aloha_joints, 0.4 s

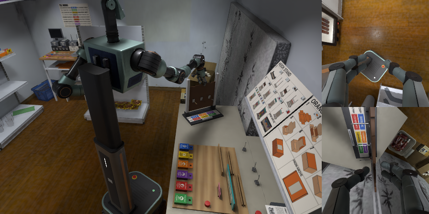R joints 52 -4 45 -8 -79 -58, 730 -214 1101, 31 -7 -95, 47 88 9, 25, tips 0 -22 145, 12 21 146, -12 21 146. L joints -55 10 133 0 -98 -142, 53 293 971, -34 14 -93, 82 52 -22, 39, tips 0 29 146, 12 -28 146, -12 -28 147. Torso joints 942. Base. Camera -674 -911 1878, 65 53 -55, 62 -79 -3
[-0.954, 0.174, 2.319, 0.002, -1.718, -2.485, 0.31, 0.000, 0.029, 0.146, 0.012, -0.028, 0.146, -0.012, -0.028, 0.147, 0.900, -0.071, 0.789, -0.134, -1.379, -1.010, 0.20, 0.000, -0.022, 0.145, 0.012, 0.021, 0.146, -0.012, 0.021, 0.146, 0.942, 0.000, 0.000, 0.000]

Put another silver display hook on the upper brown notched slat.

[-0.954, 0.174, 2.319, 0.002, -1.718, -2.484, 0.31, 0.000, 0.029, 0.146, 0.012, -0.028, 0.146, -0.012, -0.028, 0.147, 0.910, -0.072, 0.831, -0.133, -1.432, -1.015, 0.21, 0.000, -0.022, 0.145, 0.012, 0.020, 0.146, -0.012, 0.021, 0.146, 0.942, 0.000, 0.000, 0.000]
